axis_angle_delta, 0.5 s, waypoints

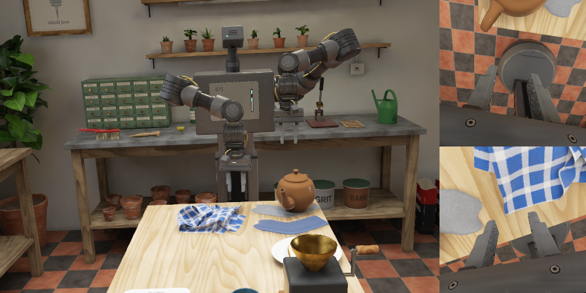R 526 -7 943, 0 1 -100, -18 -98 -1, 40. L 427 200 1093, 0 0 -100, -9 -100 0, 39. Camera 2132 -11 1501, -97 -3 -24, -2 100 -5

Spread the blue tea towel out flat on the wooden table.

right position: 1.3 -2.6 -6.8; rotation: -0.02 0.02 1.00 5.9
left position: 0.1 0.1 0.1; rotation: -0.79 0.09 -0.61 0.3
